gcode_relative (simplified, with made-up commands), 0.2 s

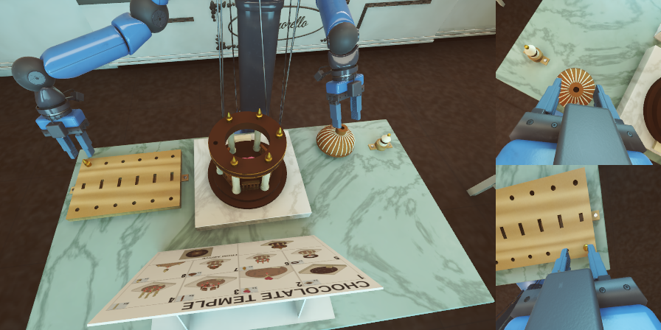R 467 -502 69, 31 6 -95, 17 -99 0, 36. L 334 276 101, 46 26 -85, 49 -87 0, 63. Base. Camera 846 -6 635, -53 -2 -85, -4 100 1

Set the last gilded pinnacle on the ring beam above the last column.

T1 G91 G1 X2.5 Y-10.5 Z-30.5 A0.2 B0.1 C0.2 S36.1
